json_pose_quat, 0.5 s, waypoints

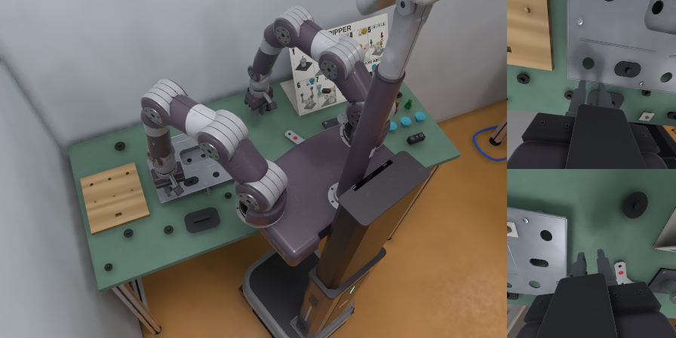R 464 -123 104, 1 1 -100, 7 -100 -1, 23. L 384 301 100, 0 -1 -100, -31 -95 1, 23. Base. Camera -344 530 1365, 42 -33 -85, -62 -79 0
{"right": {"position": [0.464, -0.123, 0.104], "rotation": [0.005, -0.999, -0.035, -0.003], "gripper": 0.023}, "left": {"position": [0.384, 0.301, 0.100], "rotation": [0.003, 0.988, -0.155, 0.001], "gripper": 0.023}, "base": [0.000, 0.000, 0.000]}

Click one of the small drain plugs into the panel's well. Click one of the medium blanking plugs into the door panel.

{"right": {"position": [0.395, -0.306, 0.104], "rotation": [-0.001, -0.999, -0.035, 0.003]}, "left": {"position": [0.364, 0.397, 0.091], "rotation": [0.001, 0.989, -0.149, -0.001]}}
